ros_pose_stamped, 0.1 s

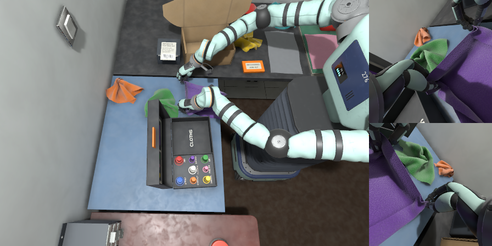R 624 -203 34, 0 0 -100, 98 17 0, 0, tips 12 43 102, 18 52 105, 4 48 104. L 624 -35 33, -1 0 -100, -98 18 1, 0, tips 13 -34 105, 18 -41 105, 5 -38 105. Base. Camera 647 379 870, -2 -39 -92, -100 1 2
right_pose: {position: {x: 0.6239, y: -0.2032, z: 0.0339}, orientation: {x: -0.643, y: -0.766, z: 0.001, w: 0.002}}
right_gripper: {position: 0.0000}
right_thumb: {thumb_x: 0.0116, thumb_y: 0.0432, thumb_z: 0.1024}
right_index: {index_x: 0.0185, index_y: 0.0522, index_z: 0.1046}
right_middle: {middle_x: 0.0035, middle_y: 0.0482, middle_z: 0.1035}
left_pose: {position: {x: 0.6237, y: -0.0348, z: 0.0333}, orientation: {x: 0.641, y: -0.768, z: -0.001, w: 0.004}}
left_gripper: {position: 0.0000}
left_thumb: {thumb_x: 0.0133, thumb_y: -0.0339, thumb_z: 0.1050}
left_index: {index_x: 0.0184, index_y: -0.0411, index_z: 0.1052}
left_middle: {middle_x: 0.0046, middle_y: -0.0380, middle_z: 0.1053}
base: {forward: 0.0000, left: 0.0000, turn_left: 0.000}

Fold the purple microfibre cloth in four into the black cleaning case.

right_pose: {position: {x: 0.6372, y: -0.2035, z: 0.0310}, orientation: {x: -0.643, y: -0.766, z: 0.000, w: 0.001}}
right_thumb: {thumb_x: 0.0141, thumb_y: 0.0533, thumb_z: 0.0982}
right_index: {index_x: 0.0168, index_y: 0.0441, index_z: 0.1024}
right_middle: {middle_x: 0.0041, middle_y: 0.0472, middle_z: 0.1029}
left_pose: {position: {x: 0.6374, y: -0.0354, z: 0.0304}, orientation: {x: 0.641, y: -0.767, z: 0.000, w: 0.002}}
left_thumb: {thumb_x: 0.0151, thumb_y: -0.0565, thumb_z: 0.0946}
left_index: {index_x: 0.0158, index_y: -0.0270, index_z: 0.0987}
left_middle: {middle_x: 0.0041, middle_y: -0.0307, middle_z: 0.1011}
base: {forward: -0.0003, left: 0.0000, turn_left: 0.000}
